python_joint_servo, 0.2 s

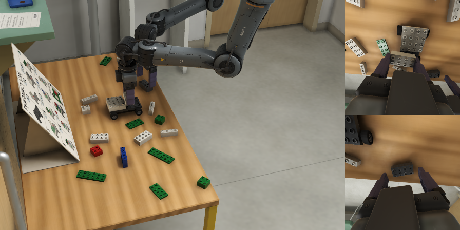R joints -15 7 -17 103 -28 -86 29, 304 -136 46, 1 0 -100, 30 -95 0, 84. L joints 7 -4 -30 85 -5 -93 31, 413 17 85, 0 1 -100, -8 -100 0, 62. Torso joints 518. Base. Camera 751 1492 1183, -26 -74 -62, -95 31 3
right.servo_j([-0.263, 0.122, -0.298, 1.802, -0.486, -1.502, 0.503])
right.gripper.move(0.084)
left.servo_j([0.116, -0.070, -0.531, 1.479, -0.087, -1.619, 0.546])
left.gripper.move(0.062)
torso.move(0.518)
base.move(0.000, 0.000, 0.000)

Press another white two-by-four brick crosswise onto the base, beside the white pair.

right.servo_j([-0.264, 0.120, -0.297, 1.802, -0.488, -1.502, 0.501])
left.servo_j([0.131, -0.084, -0.582, 1.446, -0.036, -1.602, 0.620])
left.gripper.move(0.050)
